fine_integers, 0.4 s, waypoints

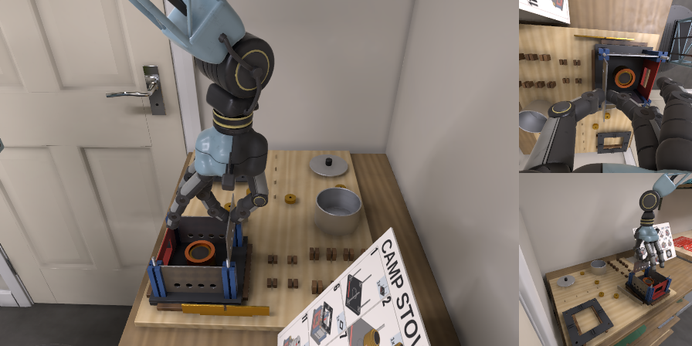R 623 46 174, -9 2 -100, -99 12 9, 0, tips 0 -11 175, 30 95 176, 0 8 177, -30 95 176. Base. Camera 646 -483 634, 5 81 -58, 100 -7 -2
62311,4633,17376,20445,-23122,-1135,0,0,-1150,17507,3034,9486,17600,0,782,17732,-3034,9488,17631,0,0,0

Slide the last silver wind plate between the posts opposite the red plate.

62311,4633,13876,20467,-23024,-990,0,0,530,16686,3034,9448,17617,0,-1890,16209,-3034,9497,17552,-17,-1,-9
